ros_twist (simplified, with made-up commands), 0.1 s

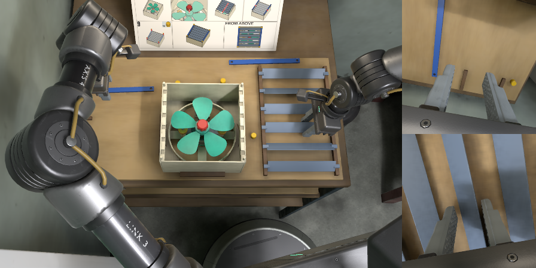R 436 -123 37, -1 25 -97, 97 -25 -7, 32. L 605 368 197, 0 0 -100, -97 24 0, 37. Base. Camera 168 260 1045, 30 -9 -95, -25 -97 1

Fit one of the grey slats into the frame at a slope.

right_twist: {linear: {x: 0.000, y: 0.000, z: 0.000}, angular: {x: 0.00, y: 0.00, z: 0.00}}
right_gripper: {position: 0.000}
left_twist: {linear: {x: 0.000, y: 0.000, z: 0.000}, angular: {x: 0.00, y: 0.00, z: 0.00}}
left_gripper: {position: 0.037}
cmd_vel: {linear: {x: 0.000, y: 0.000}, angular: {z: 0.00}}
